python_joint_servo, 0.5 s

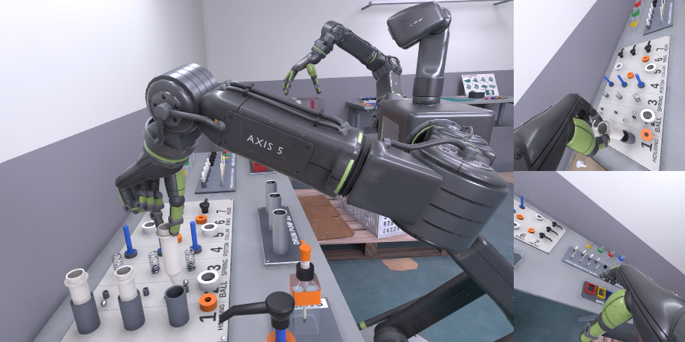R joints 21 118 23 113 116 -84 31, 328 -343 335, 0 0 -100, 100 0 0, 96, tips 15 -12 123, 21 106 124, 4 106 125, -13 107 122, -28 104 102. L joints 106 67 -85 75 105 -77 -22, 529 424 191, 0 0 -100, -86 51 1, 12, tips 15 -27 124, 15 -65 125, 7 -44 68, -10 -40 60, -21 -39 54. Torso joints 342. Base. Camera 313 822 413, 16 -94 -31, -99 -15 -4
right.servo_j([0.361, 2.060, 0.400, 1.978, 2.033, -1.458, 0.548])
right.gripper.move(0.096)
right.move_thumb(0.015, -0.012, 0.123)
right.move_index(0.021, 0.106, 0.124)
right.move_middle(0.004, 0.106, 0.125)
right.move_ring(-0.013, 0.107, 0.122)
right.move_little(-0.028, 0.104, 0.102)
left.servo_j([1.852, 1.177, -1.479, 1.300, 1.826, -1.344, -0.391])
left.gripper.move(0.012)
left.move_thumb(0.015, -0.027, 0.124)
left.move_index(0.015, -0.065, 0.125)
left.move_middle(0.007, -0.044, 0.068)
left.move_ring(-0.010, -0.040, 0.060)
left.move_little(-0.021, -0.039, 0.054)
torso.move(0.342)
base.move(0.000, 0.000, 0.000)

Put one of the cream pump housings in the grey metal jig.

right.servo_j([0.362, 2.058, 0.398, 1.981, 2.031, -1.457, 0.550])
left.servo_j([2.008, 1.161, -1.418, 1.510, 1.814, -1.500, -0.107])
left.gripper.move(0.000)
left.move_thumb(0.016, -0.035, 0.122)
left.move_index(0.016, -0.057, 0.123)
left.move_middle(0.007, -0.044, 0.065)
left.move_ring(-0.010, -0.041, 0.058)
left.move_little(-0.021, -0.040, 0.053)
